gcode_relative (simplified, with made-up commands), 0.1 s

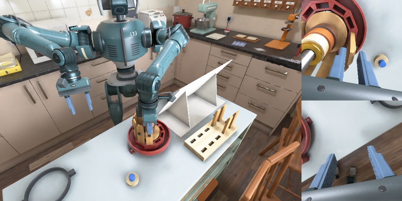R 484 -198 203, 30 6 -95, 18 -98 0, 55. L 595 60 153, 0 -1 -100, 99 -11 0, 21. Base. Camera 996 3 617, -77 13 -63, 18 98 -2

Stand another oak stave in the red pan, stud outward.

T2 G91 G1 X0.5 Y8.0 Z8.3 A0.0 B0.0 C-3.3 S32.5
